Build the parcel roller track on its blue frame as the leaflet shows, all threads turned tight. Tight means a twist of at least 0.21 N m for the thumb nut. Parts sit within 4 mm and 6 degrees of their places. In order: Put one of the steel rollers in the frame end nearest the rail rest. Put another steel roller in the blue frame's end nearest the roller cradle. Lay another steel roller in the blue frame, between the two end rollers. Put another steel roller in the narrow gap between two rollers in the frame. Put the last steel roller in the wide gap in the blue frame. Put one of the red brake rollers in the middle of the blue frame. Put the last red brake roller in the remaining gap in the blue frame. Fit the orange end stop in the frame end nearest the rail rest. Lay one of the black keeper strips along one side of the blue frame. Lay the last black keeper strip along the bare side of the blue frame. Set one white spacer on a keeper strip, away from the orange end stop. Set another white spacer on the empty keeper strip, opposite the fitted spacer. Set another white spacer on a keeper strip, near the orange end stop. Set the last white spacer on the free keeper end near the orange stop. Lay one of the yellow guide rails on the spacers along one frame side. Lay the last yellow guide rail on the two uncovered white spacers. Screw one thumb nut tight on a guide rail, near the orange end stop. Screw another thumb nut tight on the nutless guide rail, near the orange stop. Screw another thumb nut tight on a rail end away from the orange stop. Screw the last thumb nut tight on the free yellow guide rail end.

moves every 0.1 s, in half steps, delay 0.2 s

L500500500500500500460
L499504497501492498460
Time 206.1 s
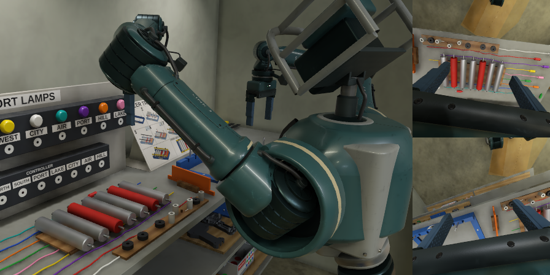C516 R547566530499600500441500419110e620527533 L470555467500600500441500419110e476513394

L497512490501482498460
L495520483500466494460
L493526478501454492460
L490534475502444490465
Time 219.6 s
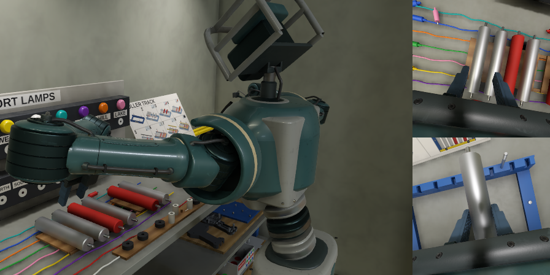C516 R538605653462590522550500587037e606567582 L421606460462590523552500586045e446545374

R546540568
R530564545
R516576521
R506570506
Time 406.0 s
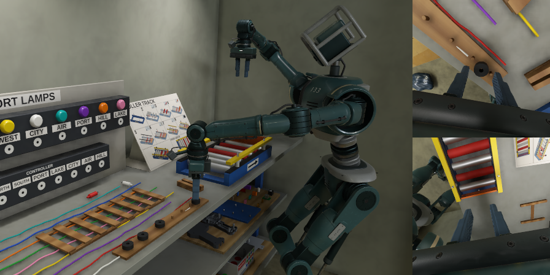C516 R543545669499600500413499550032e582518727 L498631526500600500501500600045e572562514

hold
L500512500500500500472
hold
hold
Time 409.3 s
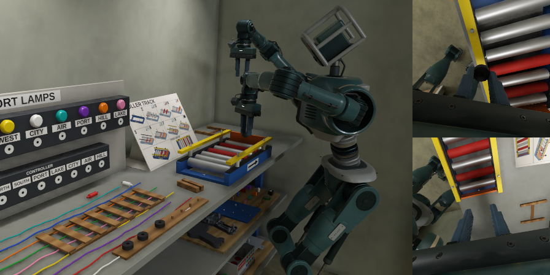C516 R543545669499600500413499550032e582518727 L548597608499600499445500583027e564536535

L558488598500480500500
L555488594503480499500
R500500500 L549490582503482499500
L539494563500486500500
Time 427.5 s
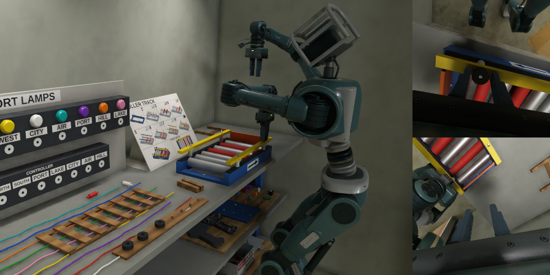C516 R560545684500600500443499582032e620518720 L572614649500600500463500407036e528554589

L500500500500396500500
L500500500499394502500
L500500500499394502500
L500500500500394500500
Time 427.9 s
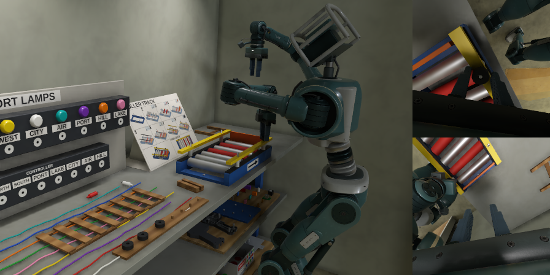C516 R560545684500600500443499582032e620518720 L572614649500600500539500408036e528553589

L500500500502394501500
L500500500500396500500
L500500500500396500500
L499500502500396500500
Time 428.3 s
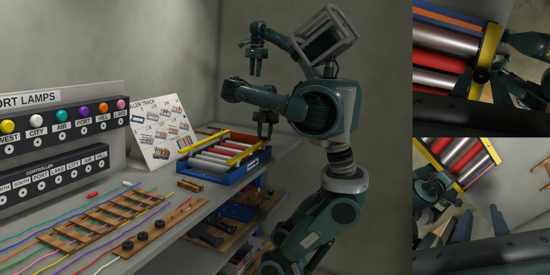C516 R560545684500600500443499582032e620518720 L572614649500600500593500462036e529550589

L500500500500394500500
L500500500500394500500
L500498500499394502500
L500498500499394502500
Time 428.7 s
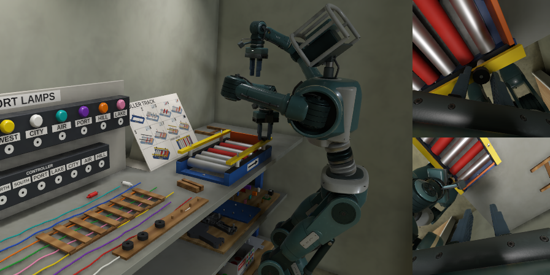C516 R560545684500600500443499582032e620518720 L572614649500600500593500538036e529548589

L500500500500394500500e504480499
L500500500500394500500
L500500500500396500500
L500500500500396500500
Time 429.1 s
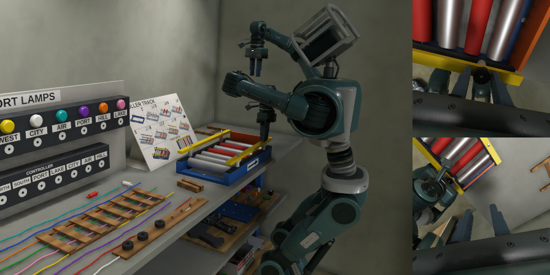C516 R560545684500600500443499582032e620518720 L572614649500600500539500592036e530545589

L500500500500402500479
L500500500500434500500
L500500500500480500500
L500500500500536500500
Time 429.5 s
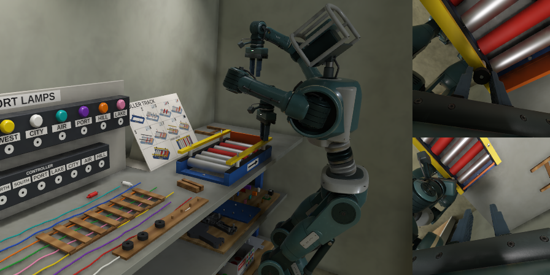C516 R560545684500600500443499582032e620518720 L572614650500600500469500595029e531541589

L500500500500582500500
L500500500500604500500
L501500498500606500500
L501500498500606500500
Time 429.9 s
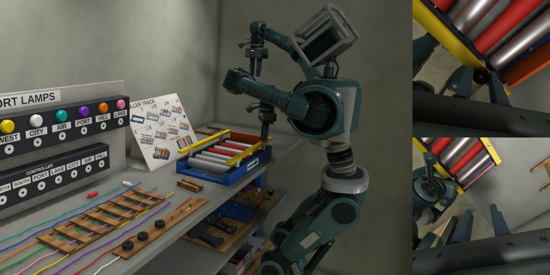C516 R560545684500600500443499582032e620518720 L572614650500600500503500600028e531542589

L501500498500608500500
L501500498500606500500
L501500498500606500500
L501500498500606500500
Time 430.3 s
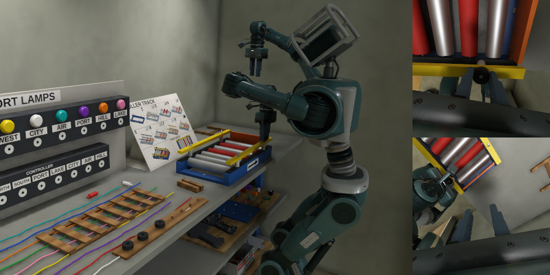C516 R560545684500600500443499582032e620518720 L572614650500600500573500569028e530546589

L501500498500606500500
L501500498500608500500
L501500498500608500500
L501500498500606500500
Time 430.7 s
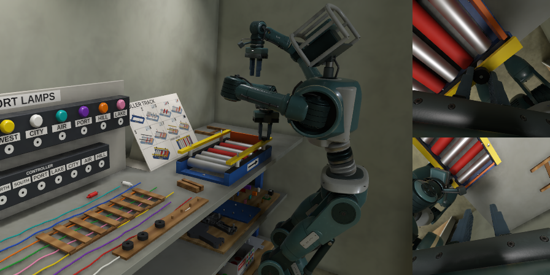C516 R560545684500600500443499582032e620518720 L572614650500600500600500497028e529549589

L501500498500606500500
L501500498500606500500
L501500498500606500500
L501500498500608500500
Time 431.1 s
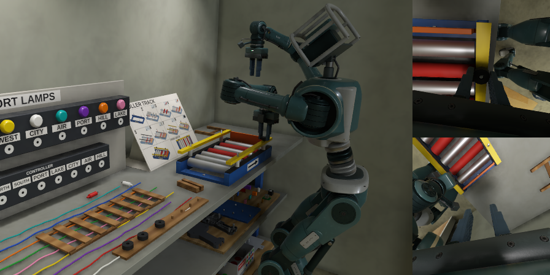C516 R560545684500600500443499582032e620518720 L572614650500600500569500428028e528552589

L501500498500608500500
L501500498500606500500
L501502498500606500500
L501502498500606500500
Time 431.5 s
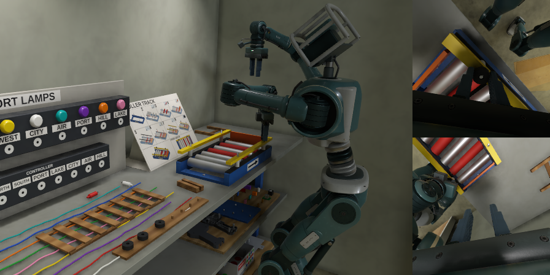C516 R560545684500600500443499582032e620518720 L572614650500600500497500400028e528554589

L501502498500606500500
L501502498498608499500
L501502498498608499500
L501502498500606500500
